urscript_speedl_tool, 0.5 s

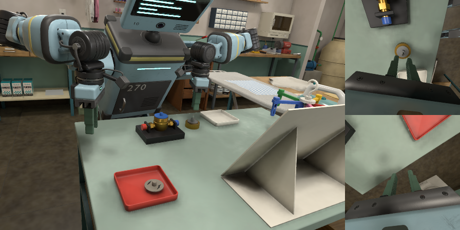R -188 292 595, 0 100 0, 5 0 -100, 30. L 122 319 914, 0 100 1, -14 -1 99, 22. Base. Camera 411, 4 37 93, 100 -10 0

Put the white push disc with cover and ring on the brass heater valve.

speedl(in_tool([-0.001, -0.001, 0.001, 0.00, 0.00, 0.00]), a=5) # right
rq_move(185) # right
speedl(in_tool([0.000, 0.001, 0.035, 0.00, 0.00, 0.00]), a=5) # left
rq_move(205) # left
set_base([0.000, 0.000, 0.000])
